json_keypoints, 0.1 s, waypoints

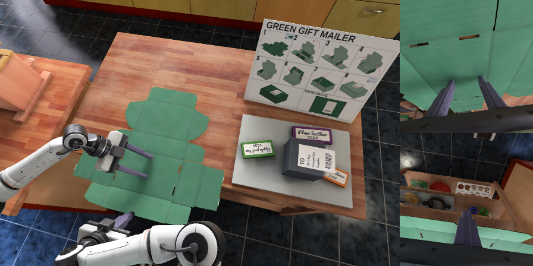R 350 87 845, 42 0 -91, 0 100 0, 0. L 528 79 860, 0 -59 -81, 100 0 0, 60. Base. Camera 401 -195 1614, 36 14 -92, 23 -97 -5
{"right": {"points": [299.5, 87.0, 953.9, 350.0, 77.0, 845.0, 349.9, 97.0, 844.9]}, "left": {"points": [527.7, 149.7, 956.7, 568.4, 79.2, 859.7, 488.2, 79.1, 859.4]}, "base": [0.0, 0.0, 0.000]}

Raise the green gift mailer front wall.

{"right": {"points": [329.6, 87.3, 997.3, 380.5, 77.3, 888.6, 380.4, 97.3, 888.6]}, "left": {"points": [526.8, 148.8, 946.7, 567.0, 79.6, 848.6, 486.6, 79.4, 848.7]}, "base": [-0.2, 0.0, 0.000]}
